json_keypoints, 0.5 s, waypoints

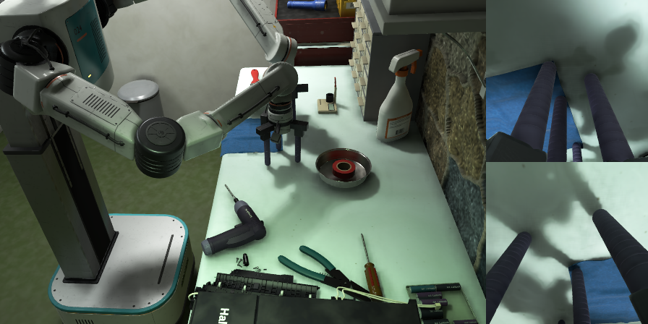R 650 -71 15, 0 -3 -100, -76 -65 2, 85. L 656 128 14, 2 0 -100, 100 0 2, 42. Camera 690 -1130 808, -12 79 -61, 99 9 -7
{"right": {"points": [650.4, -66.6, 134.7, 690.1, -36.6, 13.6, 610.2, -104.5, 16.0]}, "left": {"points": [653.1, 127.6, 133.7, 686.8, 128.0, 14.4, 624.8, 127.9, 13.0]}}

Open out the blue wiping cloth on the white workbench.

{"right": {"points": [685.5, -62.7, 132.6, 726.4, -33.5, 11.7, 646.3, -101.2, 13.8]}, "left": {"points": [688.9, 130.6, 130.4, 723.3, 131.7, 11.4, 661.5, 131.6, 9.6]}}
